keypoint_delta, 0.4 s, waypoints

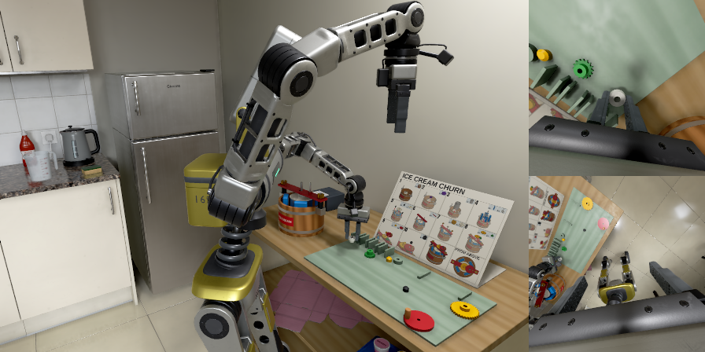R 283 137 804, 0 100 0, -18 0 -98, 110. L 319 649 1270, 0 100 0, -90 0 43, 27. Base. Camera 712, -1 30 95, 100 2 0

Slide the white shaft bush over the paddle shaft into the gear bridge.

R500500500 L450384565524500488476500511 B500500500
